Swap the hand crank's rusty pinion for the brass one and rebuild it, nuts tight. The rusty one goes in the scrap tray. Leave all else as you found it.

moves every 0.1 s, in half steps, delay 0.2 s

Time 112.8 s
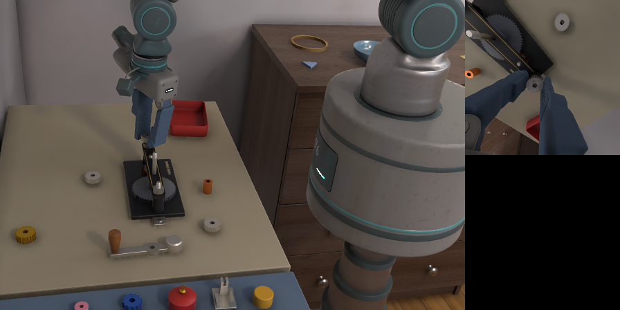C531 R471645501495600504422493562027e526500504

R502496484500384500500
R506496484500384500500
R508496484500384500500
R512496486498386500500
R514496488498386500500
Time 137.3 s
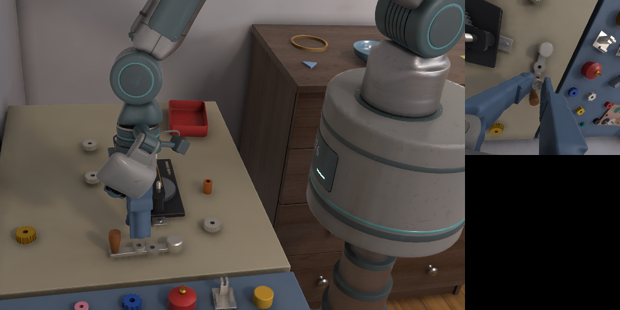C531 R479650433506597478528478407018e525510475

R502522496
R504516498
R504510500500500500510
R502504502
R500500502500500500509
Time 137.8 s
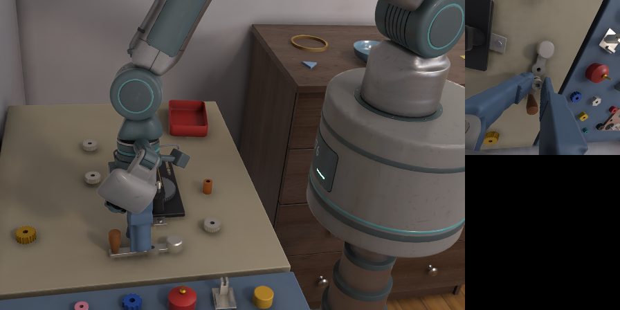C531 R479656432506597479528478407018e523514473

hold
hold
R502496504
hold
hold
hold
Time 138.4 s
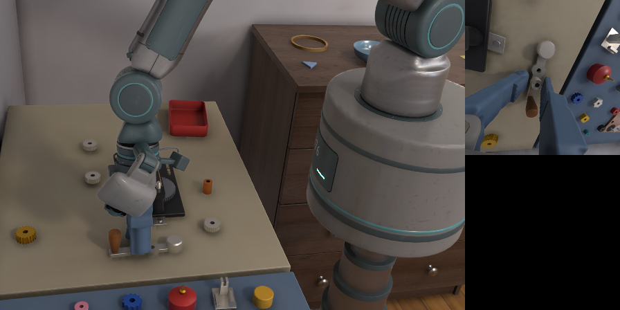C531 R479656432506598479528478407027e522515473

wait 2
R502492500
R504484498
R504472498
R502462502
R502450516500490500500
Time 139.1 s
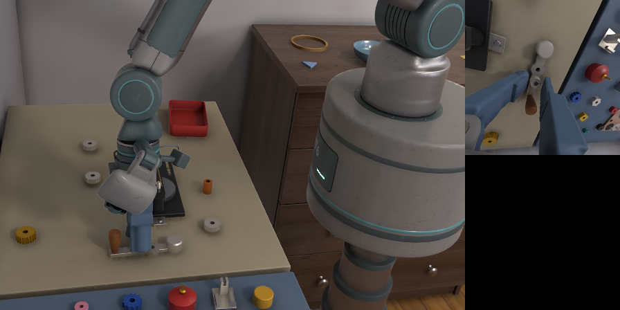C531 R479655432506598479528478407027e523514473

R504444532502474500500
R506450556506454502500
R506460576508436504503
R505468588510428506500
R505472590510426508500
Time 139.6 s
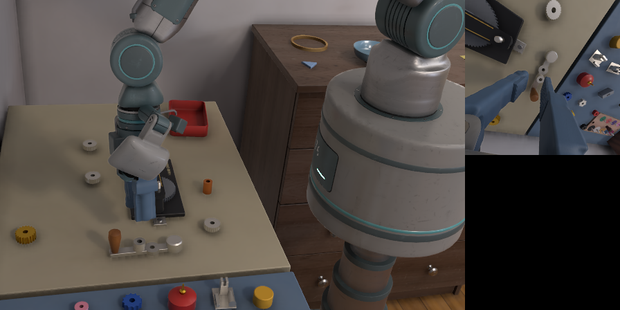C531 R480643439509598483549481415027e527507478

R505472588508426508500
R505472588506426508500
R505470590506426510500
R505470588504426512500
R503472586504426512503
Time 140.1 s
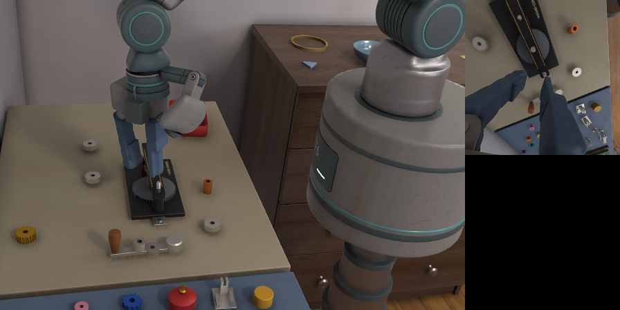C531 R481636462509600495592490463030e531499487

R504480582502430510500
R502502564502446508500
R502526542502464506500
R502546520502482502500
R502556506
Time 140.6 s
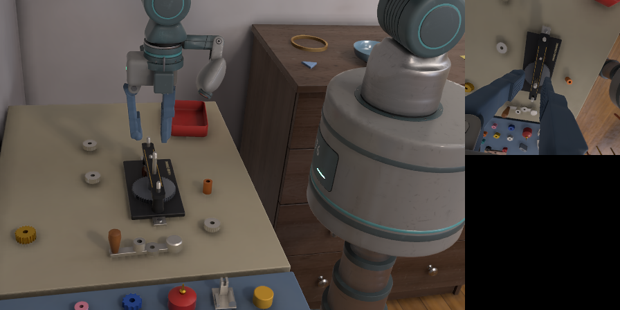C531 R481633481500600499598500519033e537492497

R502558500500500500500
R502556500
R502546502
R502532502500500500493
R500516500
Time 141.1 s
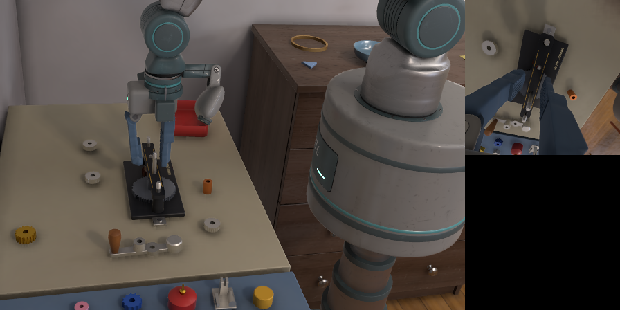C531 R481648483500600500597500524033e528500495

R500506500500500502485
R498500500
R502500500
R500500500
R500500500500500500494
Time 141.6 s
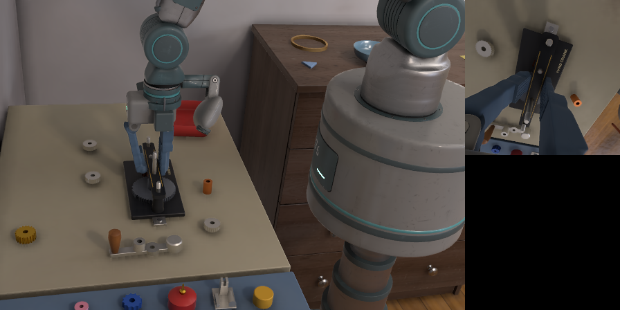C531 R481651483500600500597500524023e525503495

hold
R502500500
R502498500
R502490500
R502480500
R502460502
R504442502
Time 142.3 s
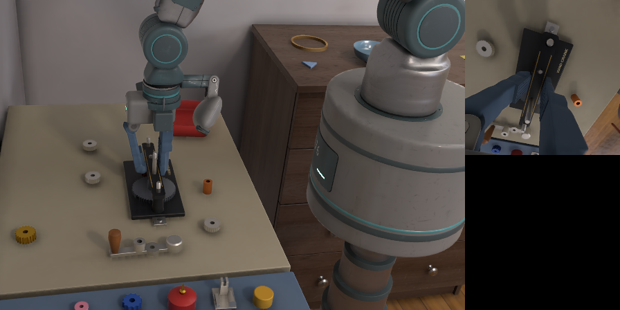C531 R480651482500600500597500524023e525503495

R502428502
R500426502
R490440506
R480464514
R458500528
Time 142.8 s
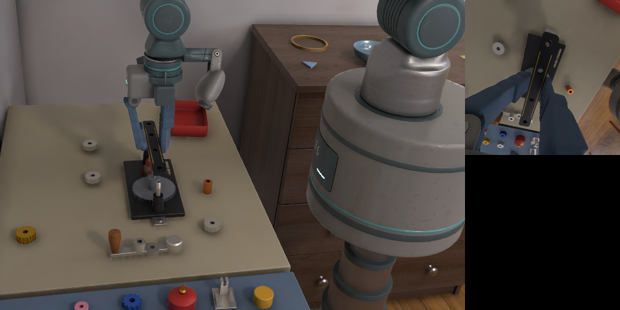C531 R480637483500600500597500524023e534494497

R442530540
R430550548500498500500
R428556550
R430556550
R434550546
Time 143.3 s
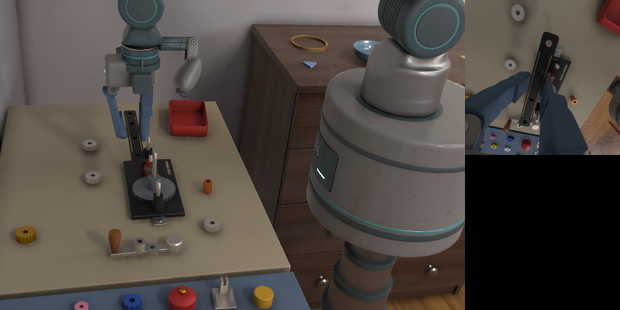C531 R468639490501600500597499524023e526500501

R450538536
R468524522
R488508510
R498498502
hold
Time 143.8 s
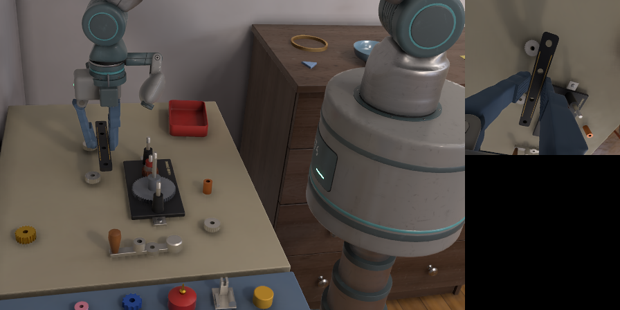C531 R453651500501600500597500525023e514513506

hold
hold
hold
R502498498
hold
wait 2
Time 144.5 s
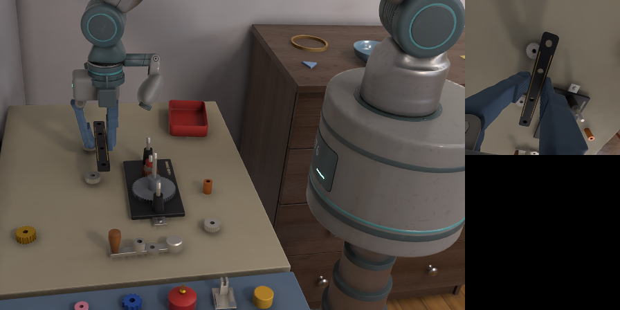C531 R453651500500600500597500525023e514513506

R492506496500498500500
R480516494
R476524494
R482524496
R492518496
R498510498500500502510
